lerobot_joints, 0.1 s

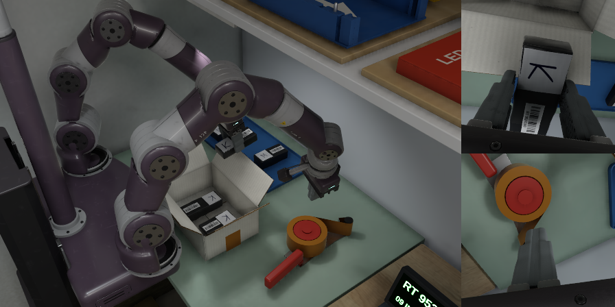R joints 15 19 22 95 26 42 -26, 480 -238 204, 16 25 -95, 12 95 27, 0. L joints -27 7 27 101 -16 35 39, 428 42 221, 23 7 -97, 0 100 7, 49. Torso joints 776. Base. Camera -146 -864 1027, 41 67 -62, 83 -56 -4
{"right_j1.pos": 15.3, "right_j2.pos": 18.8, "right_j3.pos": 22.2, "right_j4.pos": 94.5, "right_j5.pos": 25.6, "right_j6.pos": 41.8, "right_j7.pos": -26.1, "right_grip.pos": 0, "left_j1.pos": -27.1, "left_j2.pos": 7.4, "left_j3.pos": 27.2, "left_j4.pos": 100.8, "left_j5.pos": -16.5, "left_j6.pos": 35.5, "left_j7.pos": 39.1, "left_grip.pos": 53, "t1.pos": 775.8, "forward.pos": 0.0, "left.pos": 0.0, "turn_left.pos": 0.0}

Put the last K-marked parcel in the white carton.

{"right_j1.pos": 15.3, "right_j2.pos": 18.8, "right_j3.pos": 22.2, "right_j4.pos": 94.5, "right_j5.pos": 25.6, "right_j6.pos": 41.7, "right_j7.pos": -26.1, "right_grip.pos": 0, "left_j1.pos": -28.8, "left_j2.pos": 1.2, "left_j3.pos": 30.1, "left_j4.pos": 110.0, "left_j5.pos": -11.9, "left_j6.pos": 32.5, "left_j7.pos": 37.6, "left_grip.pos": 47, "t1.pos": 775.7, "forward.pos": 0.0, "left.pos": 0.0, "turn_left.pos": 0.0}
